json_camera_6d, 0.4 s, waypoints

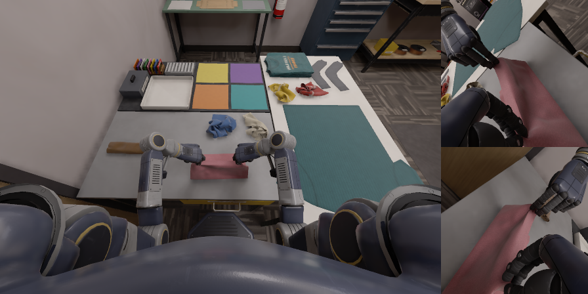R 99 66 709, 0 33 94, -100 1 -1, 0, tips 15 43 124, 25 56 126, 8 55 126, -10 43 56, -22 42 51. L -115 69 707, 0 33 94, -100 1 0, 0, tips 14 -45 123, 24 -54 126, 6 -57 125, -11 -43 56, -22 -42 51. Base. Head 0 60. Camera 1530, 0 -50 -87
{"right": {"position": [0.099, 0.066, 0.709], "rotation": [0.013, 0.943, -0.332, -1.000, 0.012, -0.006], "gripper": 0.000, "thumb": [0.015, 0.043, 0.124], "index": [0.025, 0.056, 0.126], "middle": [0.008, 0.055, 0.126], "ring": [-0.010, 0.043, 0.056], "little": [-0.022, 0.042, 0.051]}, "left": {"position": [-0.115, 0.069, 0.707], "rotation": [0.012, 0.943, -0.332, -1.000, 0.012, -0.001], "gripper": 0.000, "thumb": [0.014, -0.045, 0.123], "index": [0.024, -0.054, 0.126], "middle": [0.006, -0.057, 0.125], "ring": [-0.011, -0.043, 0.056], "little": [-0.022, -0.042, 0.051]}, "base": [0.000, 0.000, 0.000], "head": [0.002, 1.048]}

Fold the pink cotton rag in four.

{"right": {"position": [0.098, 0.047, 0.735], "rotation": [0.021, 0.933, -0.359, -1.000, 0.019, -0.010], "gripper": 0.000, "thumb": [0.017, 0.063, 0.115], "index": [0.022, 0.046, 0.121], "middle": [0.006, 0.043, 0.120], "ring": [-0.010, 0.043, 0.055], "little": [-0.022, 0.042, 0.051]}, "left": {"position": [-0.117, 0.051, 0.731], "rotation": [0.020, 0.935, -0.354, -1.000, 0.019, -0.005], "gripper": 0.000, "thumb": [0.017, -0.062, 0.116], "index": [0.021, -0.042, 0.121], "middle": [0.006, -0.048, 0.121], "ring": [-0.011, -0.044, 0.055], "little": [-0.021, -0.041, 0.051]}, "base": [0.000, 0.000, 0.000], "head": [0.004, 1.047]}
